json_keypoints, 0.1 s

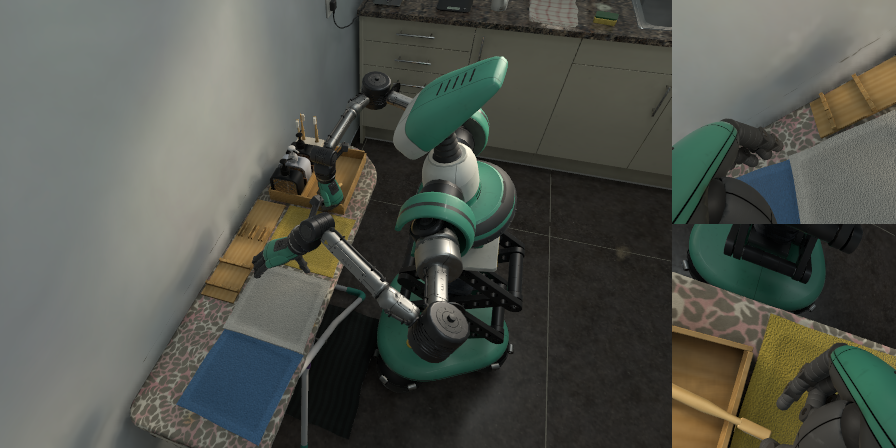R 460 -2 849, 55 -21 -81, -75 30 -58, 16, tips 15 25 124, 15 68 126, 7 44 74, -10 40 66, -22 39 59. L 431 379 995, 0 0 -100, -98 -17 0, 96, tips 15 12 123, 21 -106 124, 4 -107 125, -13 -107 122, -28 -105 102. Base. Camera 75 925 1903, 23 -61 -76, -95 -30 -5
{"right": {"points": [394.2, 22.6, 946.1, 473.3, -7.4, 859.2, 446.3, 3.4, 838.3], "thumb": [14.9, 25.2, 124.3], "index": [15.3, 68.3, 125.6], "middle": [6.5, 43.8, 74.0], "ring": [-10.0, 40.0, 65.9], "little": [-21.7, 39.1, 59.3]}, "left": {"points": [430.8, 379.6, 1114.7, 374.3, 369.4, 994.5, 488.5, 389.4, 995.0], "thumb": [15.3, 12.3, 123.0], "index": [20.9, -106.1, 124.0], "middle": [4.4, -106.9, 124.8], "ring": [-12.8, -106.8, 121.8], "little": [-27.8, -104.9, 101.8]}, "base": [0.0, 0.0, 0.000]}

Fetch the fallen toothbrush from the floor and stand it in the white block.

{"right": {"points": [396.2, 22.7, 945.3, 474.5, -7.3, 857.6, 447.4, 3.4, 837.0], "thumb": [15.6, 25.1, 124.4], "index": [15.2, 68.5, 125.6], "middle": [6.5, 43.7, 74.0], "ring": [-10.1, 39.9, 65.9], "little": [-21.3, 39.3, 59.0]}, "left": {"points": [430.8, 379.5, 1114.7, 374.3, 369.3, 994.5, 488.5, 389.4, 995.0], "thumb": [14.9, 11.8, 123.0], "index": [20.9, -106.2, 124.5], "middle": [4.3, -106.7, 124.8], "ring": [-12.5, -107.3, 121.7], "little": [-27.7, -104.9, 101.8]}}
